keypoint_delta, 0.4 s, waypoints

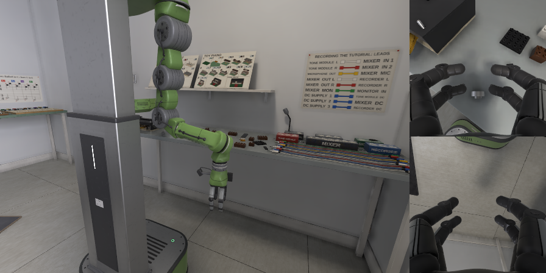R 64 447 685, 0 100 0, 23 0 97, 60, tips 18 -38 147, 18 38 147, -18 38 147, -18 -38 147. L -296 271 1358, -8 69 72, 99 0 11, 36, tips 18 26 131, 18 -26 130, -18 -25 130, -18 26 131. Base. Camera 1107, 1 24 97, 100 -2 0

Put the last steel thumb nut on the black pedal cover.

R500500500499500496501500505t500500500i500500500m500500500r500500500 L495480550512563401512563401t500500500i500500500m500501500r500500500
